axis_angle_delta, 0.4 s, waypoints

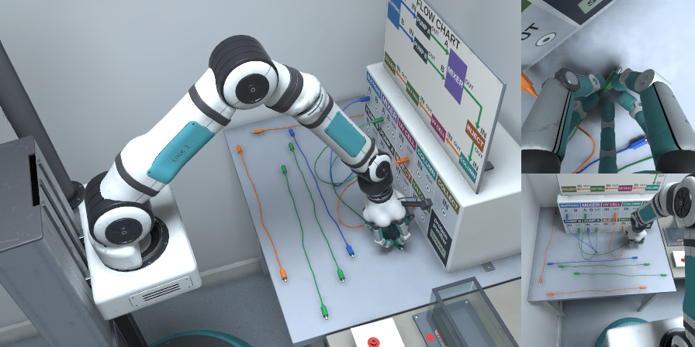R 640 -37 37, 21 -13 -97, -98 2 -22, 24, tips 0 -20 147, 19 -6 146, 12 16 147, -12 16 147, -19 -6 147. Camera 163 -771 1170, 16 68 -72, 94 -33 -10

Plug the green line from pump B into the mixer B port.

position: 0.4 -0.3 -1.7; rotation: -0.11 0.25 -0.96 0.1; thumb: 0.0 0.0 0.0; index: 0.0 0.0 0.0; middle: 0.0 0.0 0.0; ring: 0.0 0.1 0.0; little: 0.0 0.0 0.0
